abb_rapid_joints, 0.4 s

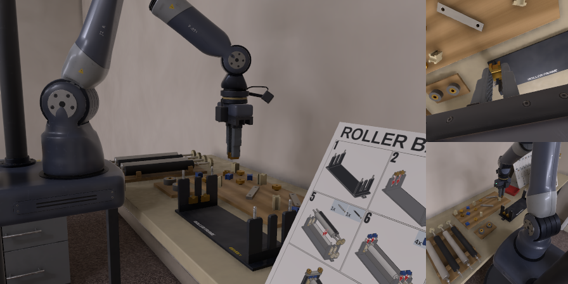R joints 27 29 99 1 52 -21, 414 -178 150, 0 1 -100, -11 -99 -1, 16. Torso joints 496. Base. Camera -94 -979 337, 48 86 -17, 87 -49 0
MoveAbsJ [27.1,29.2,98.9,0.8,52.4,-21.4], vmax, fine, tool0;
g_MoveTo 16.4;
Set_torso [496.4];
Set_base [0.0,0.0,0.0];

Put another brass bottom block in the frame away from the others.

MoveAbsJ [40.0,33.0,92.8,0.0,54.5,-36.4], vmax, fine, tool0;
g_MoveTo 8.4;
Set_base [0.0,0.1,0.0];
